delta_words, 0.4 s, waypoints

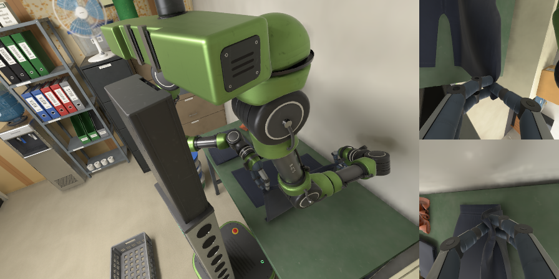R 501 793 655, 5 88 48, 44 41 -80, 1, tips 0 -7 144, 12 7 147, -12 16 143. L 110 686 482, 32 78 -54, 32 -62 -71, 0, tips 0 9 143, 12 -2 145, -12 -4 144. Base. Camera 935, -12 63 77, 98 18 0

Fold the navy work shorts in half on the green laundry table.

R left 11 up 5 away 27 tipnear 5 cw 1 tipright 1 close 1t500522488i500477488m500490496 L left 20 up 7 away 47 tipleft 1t500480489i500517490m500513494 B500500500
